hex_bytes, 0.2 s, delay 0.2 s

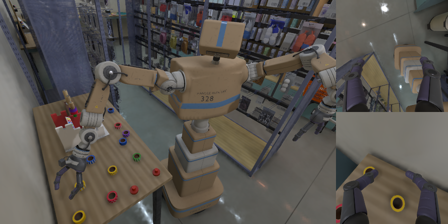R -381 676 350, -32 69 -65, -90 0 44, 63, tips 0 -40 146, 0 40 146. L 684 538 574, 0 100 0, -94 0 -34, 126, tips 0 75 146, 0 -74 147. Base. Camera 772, 3 60 80, 100 -5 0

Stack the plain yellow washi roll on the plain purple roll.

7DA6C98F08A581376D7E5800800800800800800800800800800800800000800800800800800800800800800
